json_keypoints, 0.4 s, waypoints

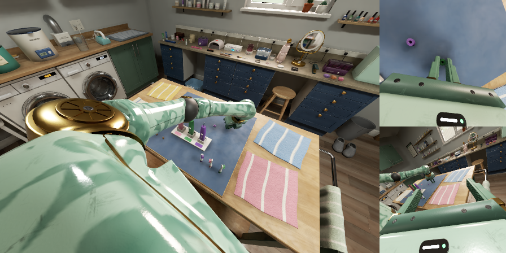R 311 -329 247, 70 71 -4, 69 -69 -23, 110. L 595 291 28, 16 31 -94, 87 -49 -1, 16. Base. Camera 89 60 600, 43 50 -75, 76 -65 0
{"right": {"points": [227.4, -414.1, 252.2, 266.7, -283.7, 261.7, 356.2, -373.4, 232.4]}, "left": {"points": [575.4, 254.0, 140.1, 610.7, 282.1, 27.5, 579.6, 299.6, 27.7]}, "base": [0.0, 0.0, 0.000]}

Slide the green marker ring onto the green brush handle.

{"right": {"points": [227.3, -414.0, 252.0, 266.6, -283.6, 261.5, 356.1, -373.3, 232.2]}, "left": {"points": [565.3, 257.1, 164.8, 594.7, 288.3, 52.2, 577.4, 298.6, 52.4]}, "base": [0.0, 0.1, 0.000]}
